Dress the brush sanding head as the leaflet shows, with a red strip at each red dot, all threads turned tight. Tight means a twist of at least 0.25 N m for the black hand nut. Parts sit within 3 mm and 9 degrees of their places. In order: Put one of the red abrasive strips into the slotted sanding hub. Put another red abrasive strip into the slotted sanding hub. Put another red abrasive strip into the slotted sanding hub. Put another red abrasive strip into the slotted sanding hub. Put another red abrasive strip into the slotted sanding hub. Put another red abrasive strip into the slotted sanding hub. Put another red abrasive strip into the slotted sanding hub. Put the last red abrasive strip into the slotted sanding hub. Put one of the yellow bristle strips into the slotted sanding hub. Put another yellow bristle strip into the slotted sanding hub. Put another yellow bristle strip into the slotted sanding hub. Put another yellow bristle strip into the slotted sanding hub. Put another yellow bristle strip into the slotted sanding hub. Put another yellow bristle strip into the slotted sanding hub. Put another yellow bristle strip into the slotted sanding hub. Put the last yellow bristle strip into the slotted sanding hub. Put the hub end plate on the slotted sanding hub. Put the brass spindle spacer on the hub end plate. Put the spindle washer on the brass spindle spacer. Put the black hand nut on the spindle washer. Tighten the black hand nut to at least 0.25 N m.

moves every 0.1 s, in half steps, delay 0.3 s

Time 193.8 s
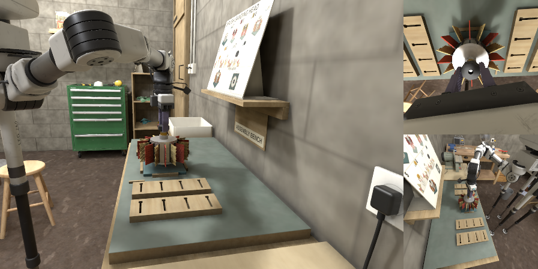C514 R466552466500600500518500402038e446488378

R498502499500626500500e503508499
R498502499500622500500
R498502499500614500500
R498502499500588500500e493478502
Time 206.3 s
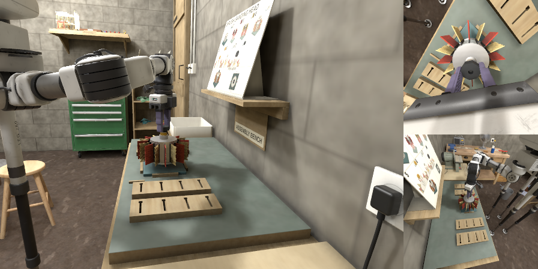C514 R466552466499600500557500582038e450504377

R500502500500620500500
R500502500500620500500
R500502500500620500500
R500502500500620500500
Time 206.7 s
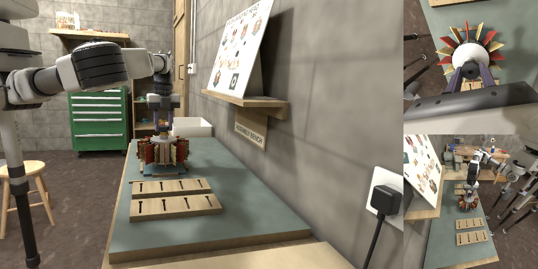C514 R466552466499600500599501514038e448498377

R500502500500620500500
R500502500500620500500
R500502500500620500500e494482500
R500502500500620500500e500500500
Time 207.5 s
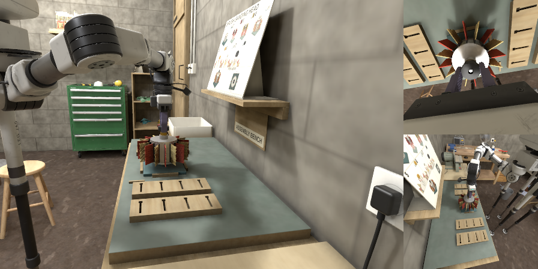C514 R466552466499600500505500400038e446488378

R500502500500554500500
R500502500500528500500
hold
R500502500500506500500
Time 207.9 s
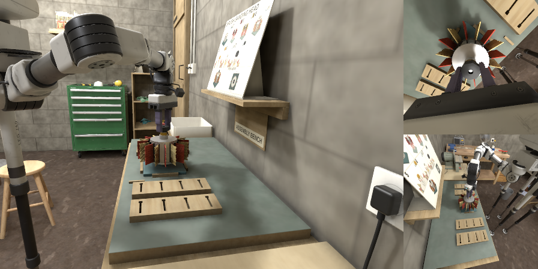C514 R466552466499600500444499417038e445487378

hold
hold
R501502498500504500518
hold
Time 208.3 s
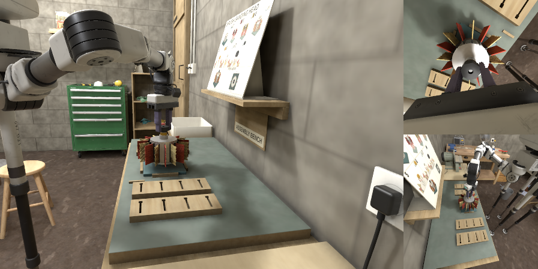C514 R466552466499600500438499421038e445487378

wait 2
R500500500
hold
R500492500
R500478500
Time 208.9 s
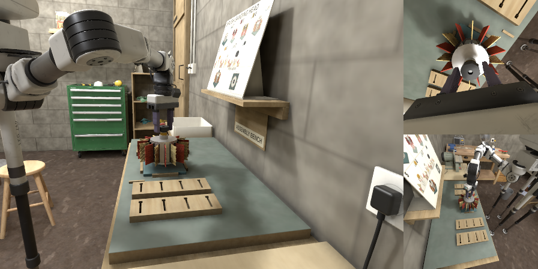C514 R466553466499600500437499422056e445487378

R497454495e497506491
R491426482e492508480
R480414453e472498457
R465416421e445482431
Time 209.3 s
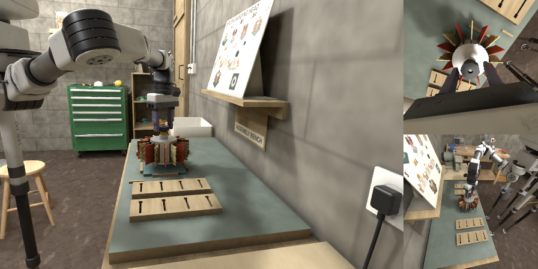C514 R465550466499600500437499422056e445486378

R453434402e429486415
R449454399e423498413
R459472415
R472484440
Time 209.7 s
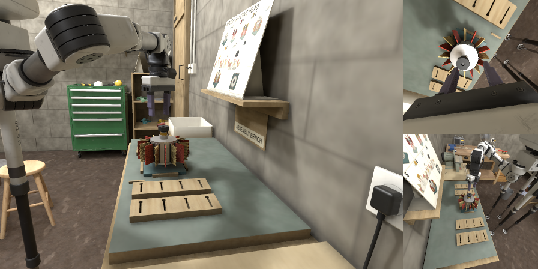C514 R460534455500600500437500422056e435485366

R484490467
hold
hold
hold
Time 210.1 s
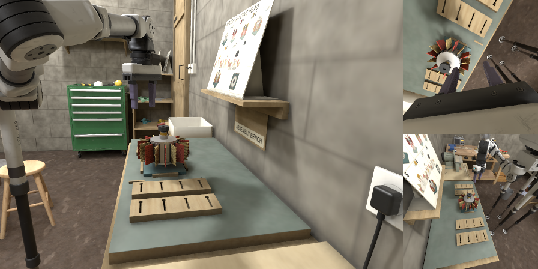C514 R453528440500600500437500422056e425486355

hold
hold
hold
hold
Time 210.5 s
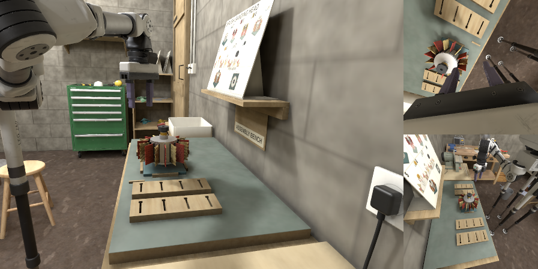C514 R452528439499600500437499422056e424486355

hold
hold
hold
hold
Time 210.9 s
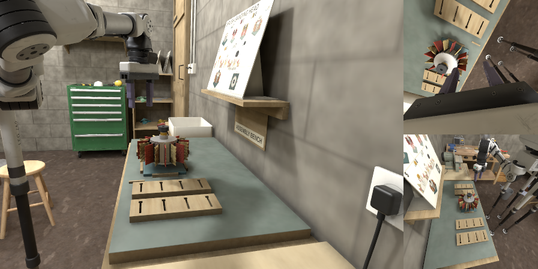C514 R452528439499600500437499422056e424486355

hold
hold
hold
hold
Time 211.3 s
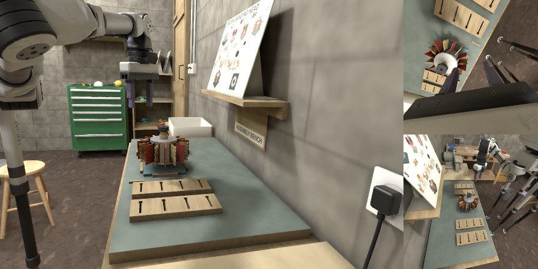C514 R452528439499600500437499422056e424486355

done
